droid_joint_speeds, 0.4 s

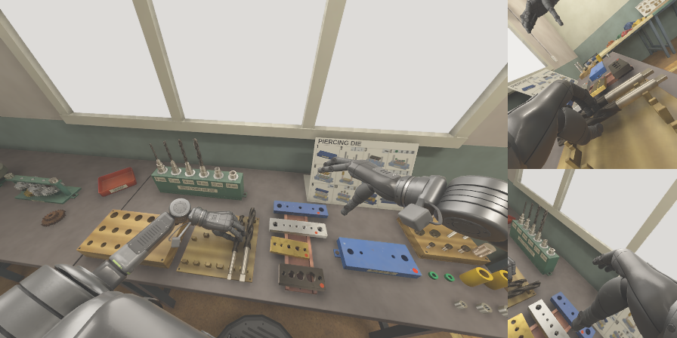R joints 85 57 -80 128 -116 36 -138, 419 -52 303, 18 45 -88, 66 60 45, 96, tips 15 -12 123, 21 106 124, 4 106 125, -13 107 122, -28 104 102. L joints -7 39 -3 102 106 -68 -80, 330 201 30, 13 -52 -85, -21 82 -53, 20, tips 15 -29 125, 24 -64 126, 6 -64 125, -10 -40 66, -21 -39 60. Torso joints 374. Base. Head 21 41. Camera 70 31 626, 70 28 -65, 36 -93 0

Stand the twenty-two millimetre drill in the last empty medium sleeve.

[0.00, 0.00, 0.00, 0.00, 0.00, 0.00, 0.00, 0.00, 0.000, 0.000, 0.000, 0.000, 0.000, 0.000, 0.000, 0.000, 0.000, 0.000, 0.000, 0.000, 0.000, 0.000, 0.000, 0.00, 0.00, 0.00, -0.01, 0.00, 0.00, 0.00, 0.99, 0.005, -0.049, -0.019, -0.004, 0.026, -0.010, 0.000, 0.021, -0.011, 0.001, 0.000, -0.007, 0.002, -0.001, -0.006, 0.000, 0.000, 0.000, 0.000, 0.00, 0.00]
